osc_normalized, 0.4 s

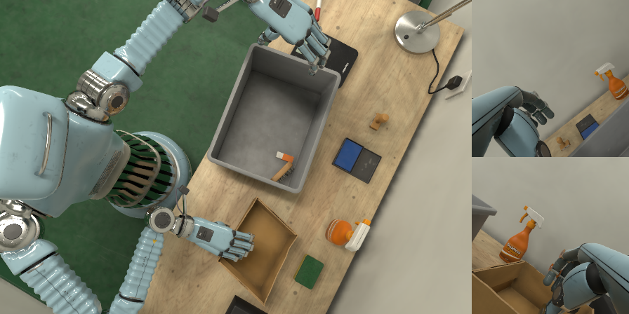R 535 35 918, 26 13 -96, 96 10 27, 60, tips 16 51 128, 25 127 127, 6 127 127, -11 128 123, -28 131 106. L 430 460 1215, 0 0 -100, -100 0 0, 108, tips 16 -23 126, 25 -155 127, 7 -155 127, -11 -156 122, -28 -156 103. Camera 479 122 1877, -6 12 -99, 87 49 1

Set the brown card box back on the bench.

[-0.090, 0.006, 0.195, 0.000, 0.000, 0.000, -0.11, 0.000, 0.000, 0.000, 0.000, 0.000, 0.000, 0.000, 0.000, 0.000, 0.000, 0.000, 0.000, 0.000, 0.000, 0.000, 0.000, 0.000, 0.000, 0.000, 0.000, 0.000, -1.00, 0.000, 0.000, 0.000, 0.000, 0.000, 0.000, 0.000, 0.000, 0.000, 0.000, 0.000, 0.000, 0.000, 0.000, 0.000]
